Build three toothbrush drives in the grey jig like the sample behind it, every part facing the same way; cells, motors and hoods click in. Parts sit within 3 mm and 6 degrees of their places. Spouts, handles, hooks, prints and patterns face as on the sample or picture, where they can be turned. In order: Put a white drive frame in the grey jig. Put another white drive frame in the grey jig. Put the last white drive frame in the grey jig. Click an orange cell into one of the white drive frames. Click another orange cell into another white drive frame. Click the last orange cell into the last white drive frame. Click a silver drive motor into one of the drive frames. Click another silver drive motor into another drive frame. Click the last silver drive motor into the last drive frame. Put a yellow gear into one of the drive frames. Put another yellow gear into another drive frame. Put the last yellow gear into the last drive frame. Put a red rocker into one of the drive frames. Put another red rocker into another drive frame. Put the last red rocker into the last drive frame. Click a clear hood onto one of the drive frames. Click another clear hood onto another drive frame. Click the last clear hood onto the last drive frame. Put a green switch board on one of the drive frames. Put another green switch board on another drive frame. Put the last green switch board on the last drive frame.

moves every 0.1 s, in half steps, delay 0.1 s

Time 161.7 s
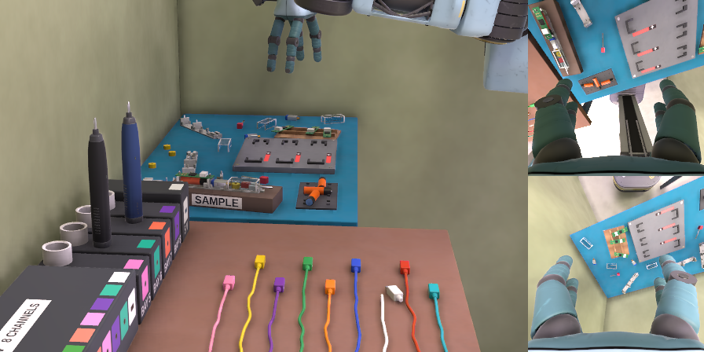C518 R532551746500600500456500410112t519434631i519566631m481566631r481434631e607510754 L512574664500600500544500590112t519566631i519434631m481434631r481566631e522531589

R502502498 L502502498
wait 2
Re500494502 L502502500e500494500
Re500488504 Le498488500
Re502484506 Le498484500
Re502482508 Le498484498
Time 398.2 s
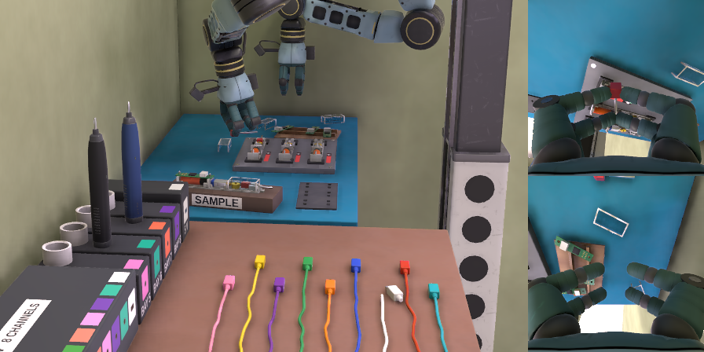C518 R514614770500600500509500600024t519480609i519520609m481519609r481480609e587570749 L490618693518598508460500592008t519511609i519488609m481494608r481506608e495538619

L597516612502368498500
L584518597502384500500
L563526571502412500500
L540532546502442500500
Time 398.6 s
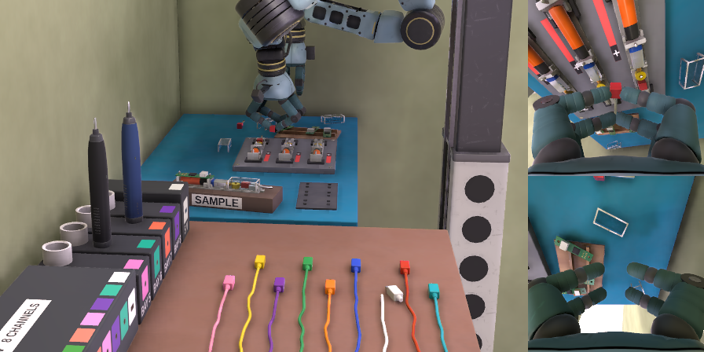C518 R514614770500600500509500600024t519480609i519520609m481519609r481480609e587570749 L506620713507598519407500536008t519511609i519488609m481494608r481506608e501548629

L521530523502468500500
L508522508
L502514500
hold
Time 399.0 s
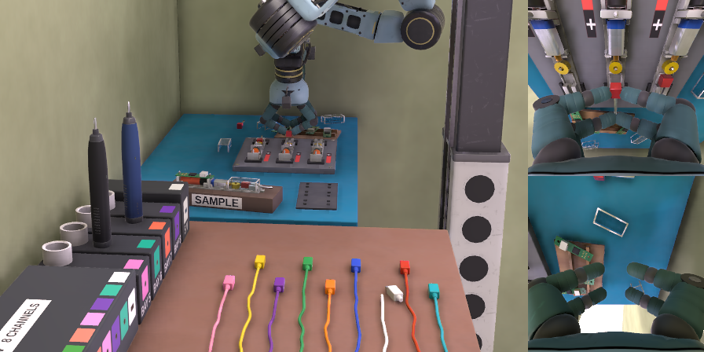C518 R514614770500600500509500600024t519480609i519520609m481519609r481480609e587570749 L512625720502598521400500510008t519511609i519488609m481494608r481506608e506553634

hold
L502504500
hold
hold
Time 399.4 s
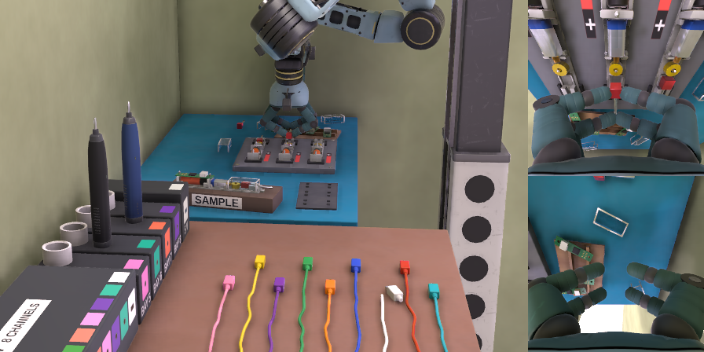C518 R514614770500600500509500600024t519480609i519520609m481519609r481480609e587570749 L512626720502598521400500510008t519511609i519488609m481494608r481506608e507554634

L500502498
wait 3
L502504498500504500500
L502506496500506500500
L502510496
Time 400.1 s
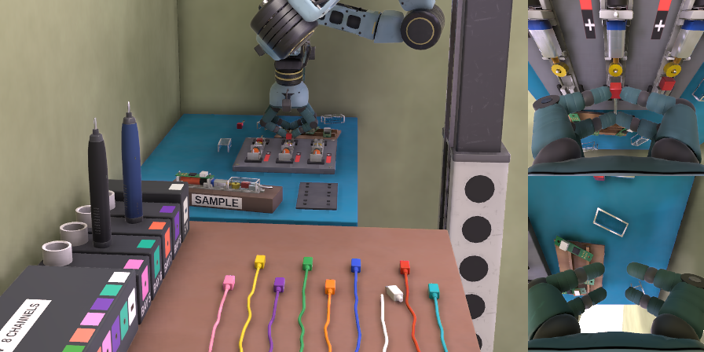C518 R514614770500600500509500600024t519480609i519520609m481519609r481480609e587570749 L511626720502598521401500510008t519511609i519488609m481494608r481506608e507554634

L502512498
L502512500
L502510502
L502510500
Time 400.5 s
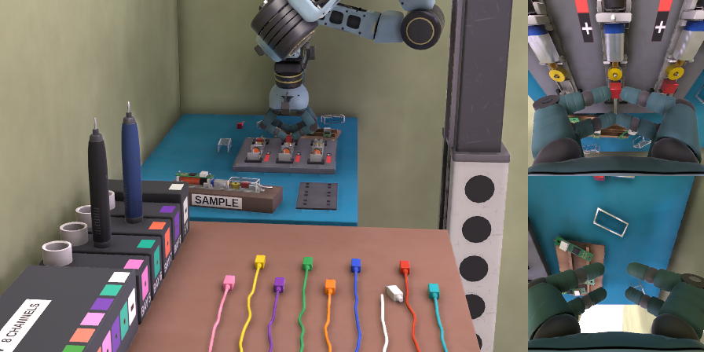C518 R514614770500600500509500600024t519480609i519520609m481519609r481480609e587570749 L512628719503598521401500512008t519511609i519488609m481494608r481506608e507554634

L502510500
hold
L500504500
hold
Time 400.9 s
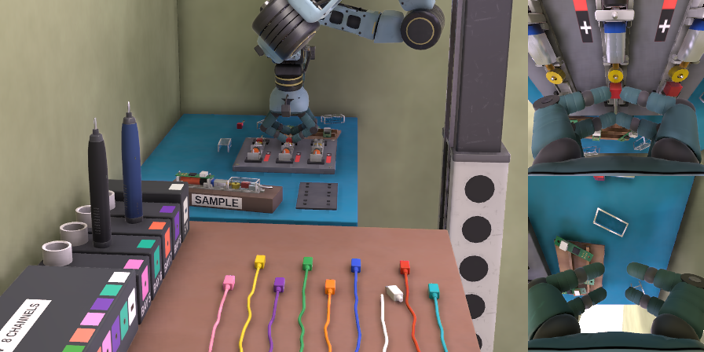C518 R514614770500600500509500600024t519480609i519520609m481519609r481480609e587570749 L512629720503598521401500512008t519511609i519488609m481494608r481506608e507554635

hold
hold
Lt500497498i500505497m500502498r500497498
Lt500499499i500502499m500501499r500499499
Lt500501500i500499500m500499500r500501500
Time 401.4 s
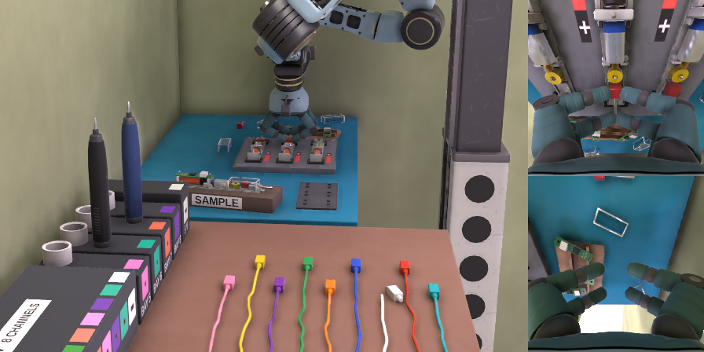C518 R514614770500600500509500600024t519480609i519520609m481519609r481480609e587570749 L512629720503598521401500512008t519511609i519488609m481494608r481506608e507554635

Lt500503500i500497500m500497500r500503500
Lt500505500i500495500m500495500r500505500
Lt500507500i500493500m500490501r500510501
Lt500504500i500497500
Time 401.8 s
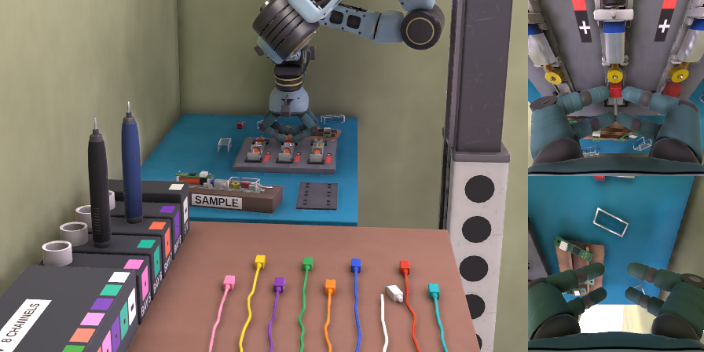C518 R514614770500600500509500600024t519480609i519520609m481519609r481480609e587570749 L512629720503598521401500512014t519515609i519485609m481491608r481509608e507554635

Lt500501500
Lm500497500
hold
Lr500501500
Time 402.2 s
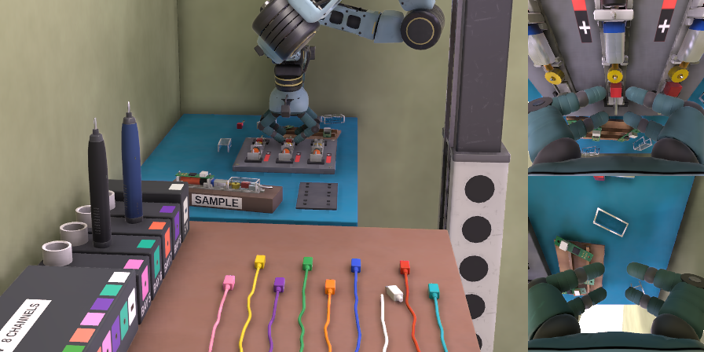C518 R514614770500600500509500600024t519480609i519520609m481519609r481480609e587570749 L512629720503598521401500512021t518518609i519481609m481482609r481518609e507554635

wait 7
L502494498
L502484498
L502462500
L502446500
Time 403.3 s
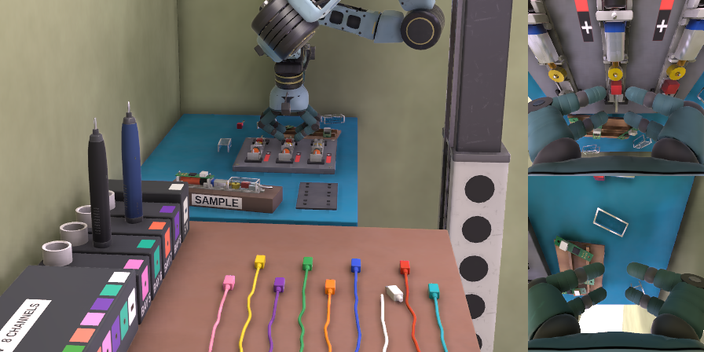C518 R514614770500600500509500600024t519480609i519520609m481519609r481480609e587570749 L512627719503598521401500512021t518518609i519481609m481482609r481518609e507554634

L502446500
L500456498
L500476498
hold
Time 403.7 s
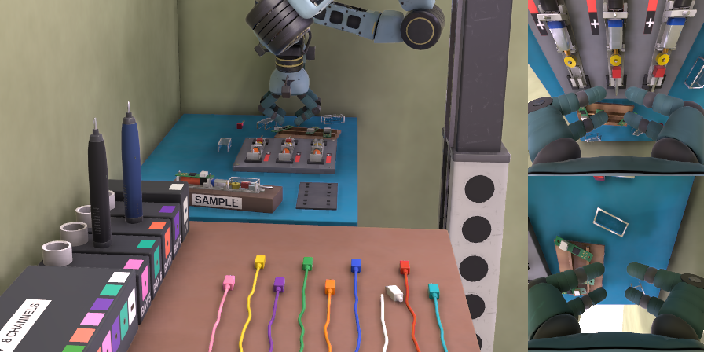C518 R514614770500600500509500600024t519480609i519520609m481519609r481480609e587570749 L512618719503598521401500512021t518518609i519481609m481482609r481518609e505552633

hold
hold
B499501500
B494508500
B486520500
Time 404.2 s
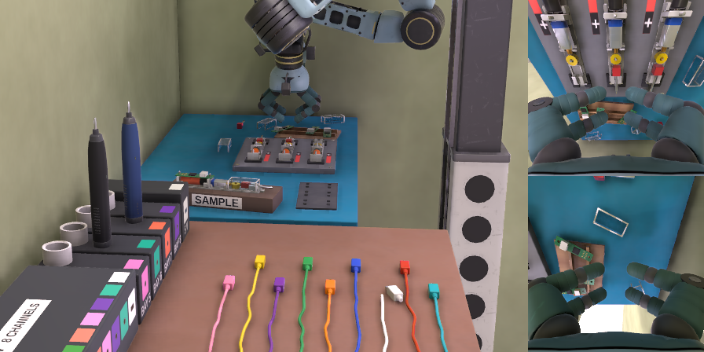C518 R514615769500600500509500600024t519480609i519520609m481519609r481480609e588570748 L512617719503598521401500512021t518518609i519481609m481482609r481518609e505551632

B477531500
B472538501
B472538501
B478530501
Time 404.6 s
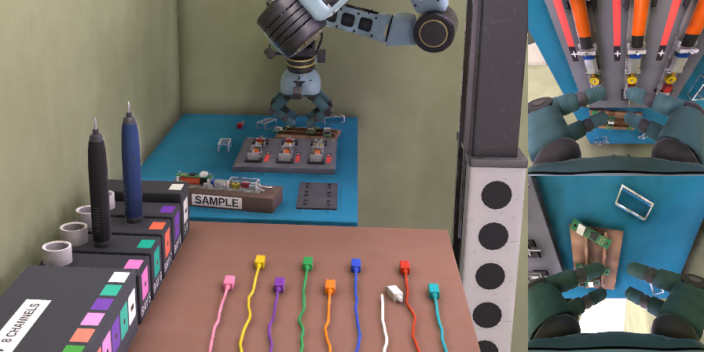C518 R522614757500600500509500600024t519480609i519520609m481519609r481480609e595569736 L519617707503598521401500512021t518518609i519481609m481482609r481518609e512551620

B487517500
hold
hold
hold
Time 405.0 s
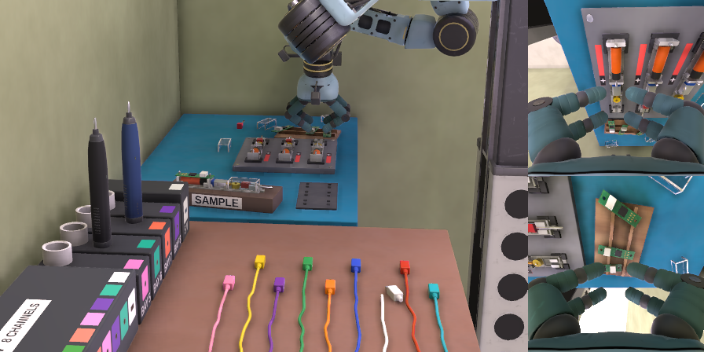C518 R528614747500600500509500600024t519480609i519520609m481519609r481480609e600570727 L525617697502598521401500512021t518518609i519481609m481482609r481518609e518551611

hold
hold
hold
hold
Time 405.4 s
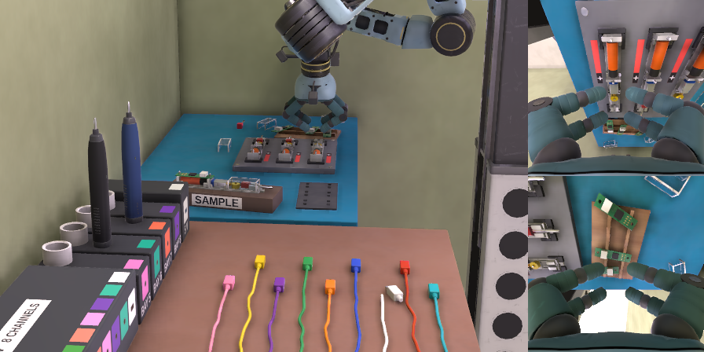C518 R527614748500600500509500600024t519480609i519520609m481519609r481480609e600570728 L525617698503598521401500512021t518518609i519481609m481482609r481518609e517551612

hold
R496502502500494500500t500501499i500498499m500498499r500502499 L500494494
R488500508500484498500t500503498i500495498m500496498r500504498 L499486480
R463502522502460494500t500501499i500498499m500499499r500501499 L492476452496500500500
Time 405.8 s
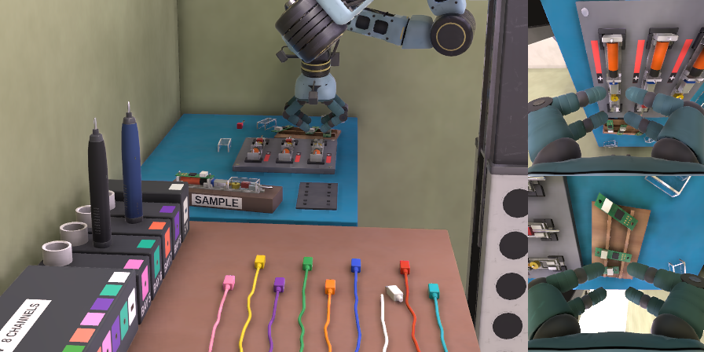C518 R527615748500600500508500600023t519480609i519520609m481519609r481480609e600570728 L525617698503598521401500512021t518518609i519481609m481482609r481518609e517551611

R436502539502432490500t500502500i500497499m500497499r500503499 L487472420494500500500
R404504556503402486500t500500501i500501501m500501501r500499501 L479474387490500500500
R383506569505380486500 L474480359488500500500
R369514573509370486500 L471488341486500501500
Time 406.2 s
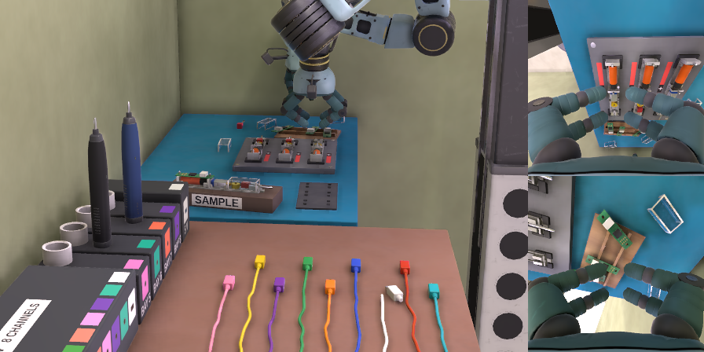C518 R515615756506600502464500593018t519482608i519517608m481517608r481483608e583570745 L522612683502598517401500512021t518518609i519481609m481482609r481518609e515547595

R367522574513368487500m500501501 L473494335486500501500
R377528565514380491500 L473502333486500503500e527446369
R394532554512398496500 L473508333486500503500
R427536535510428500500 L473514333486500501500
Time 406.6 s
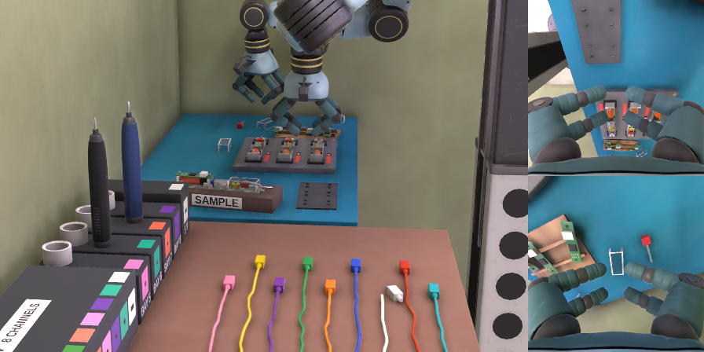C518 R494618767509599514413501549019t519482609i519518609m481518609r481482609e566564756 L517611658501599511401500512021t518518609i519481609m481482609r481518609e517541577

R457538520506456502500 L475518337486500501500
R482532507 L478520355488500500500
R494524500 L481518379488500500500
R500514498500498502500 L489514418
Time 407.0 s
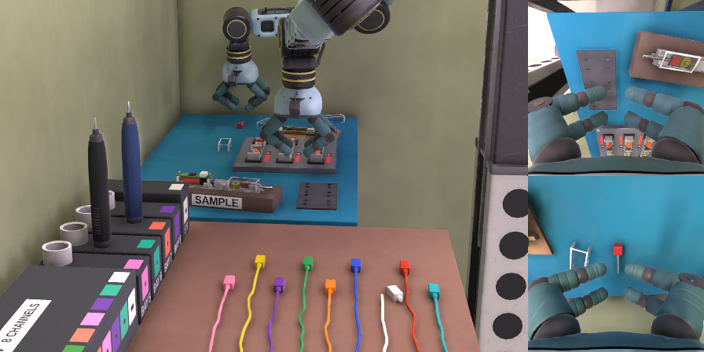C518 R484624772505598520402501518019t519482609i519518609m481518609r481482609e557561758 L512613630500600504401500512021t518518609i519481609m481482609r481518609e527532558

L494508452
L497506480
hold
R502502500
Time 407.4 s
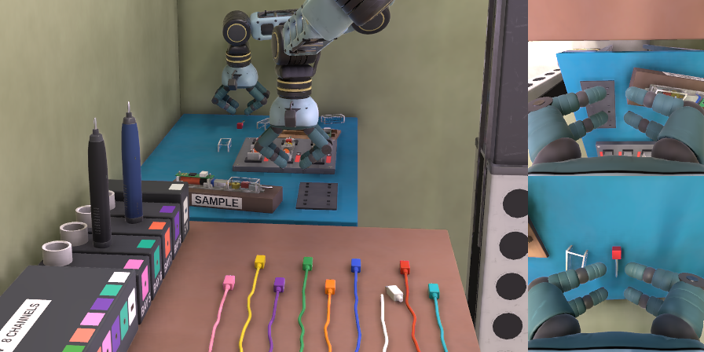C518 R484626772504598520401500517019t519482609i519518609m481518609r481482609e557561758 L511615619500600501401500512021t518518609i519481609m481482609r481518609e532528552

hold
hold
R500510500
R498520502
R498532502
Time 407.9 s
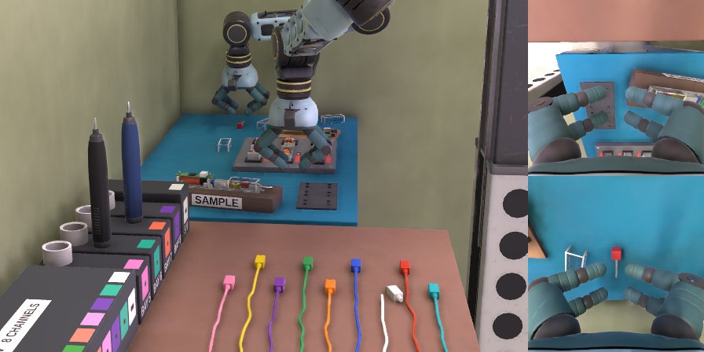C518 R484627772504598520401500517019t519482609i519518609m481518609r481482609e557561758 L510615619500600500401500512021t518518609i519481609m481482609r481518609e532528553

R498538502
R500532500
R500522500
hold
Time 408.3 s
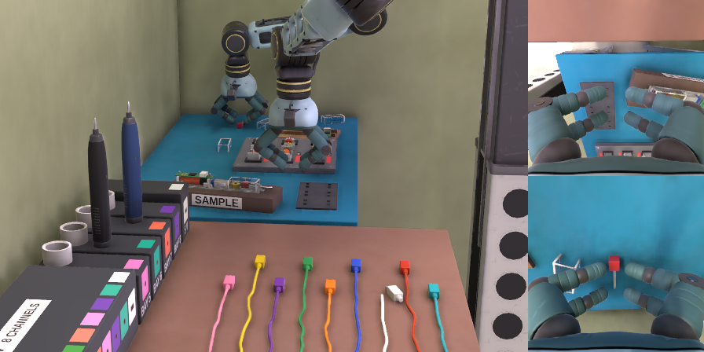C518 R483632772504598520401500517019t519482609i519518609m481518609r481482609e555561756 L510615619500600500401500512021t518518609i519481609m481482609r481518609e532528553

R500506500
hold
hold
R502502500
hold
